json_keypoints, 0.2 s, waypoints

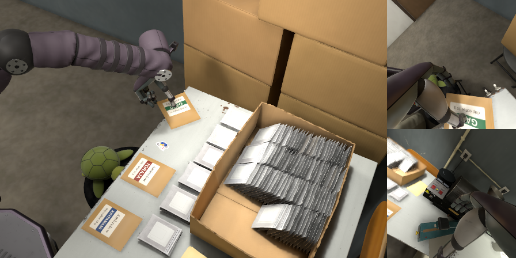R 486 53 360, 0 0 -100, 100 0 0, 114, tips 15 -24 137, 21 109 141, 4 109 141, -13 110 136, -28 111 118. L 412 722 -4, 43 0 -90, 90 -1 43, 73, tips 15 3 140, 24 -85 140, 7 -85 140, -9 -32 70, -22 -32 63. Camera 924 38 951, -31 53 -79, 87 49 -1
{"right": {"points": [486.5, 53.0, 479.9, 419.1, 52.8, 360.1, 553.3, 52.8, 359.7], "thumb": [15.1, -24.4, 137.4], "index": [21.1, 109.2, 140.6], "middle": [3.9, 109.5, 140.5], "ring": [-12.6, 110.0, 135.9], "little": [-28.1, 111.1, 118.2]}, "left": {"points": [361.2, 721.8, 104.3, 454.3, 721.9, 15.6, 370.1, 722.4, -24.0], "thumb": [14.9, 2.9, 139.7], "index": [23.6, -84.9, 140.3], "middle": [6.5, -85.4, 140.4], "ring": [-8.9, -32.1, 70.5], "little": [-22.3, -32.1, 63.0]}}

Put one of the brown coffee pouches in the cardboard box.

{"right": {"points": [486.2, 52.9, 480.0, 418.9, 52.9, 360.1, 553.1, 52.9, 359.9]}, "left": {"points": [361.2, 721.9, 103.0, 452.4, 721.5, 13.1, 371.2, 722.3, -24.7], "thumb": [14.9, 0.1, 139.7], "index": [23.6, -83.2, 140.3], "middle": [6.5, -83.2, 140.5], "ring": [-8.8, -32.1, 70.6], "little": [-22.3, -32.1, 63.2]}}
